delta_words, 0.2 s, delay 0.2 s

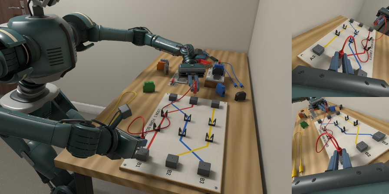R -12 419 552, 56 50 66, 76 0 -65, 12. L 210 421 921, 5 49 -87, -100 0 -5, 12. Base. Camera 498, 0 45 89, 100 -1 0

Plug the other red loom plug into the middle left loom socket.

R left 1 down 2 away 1 tipaway 0 close 12 L left 1 down 3 tipaway 0 close 12 B500500500
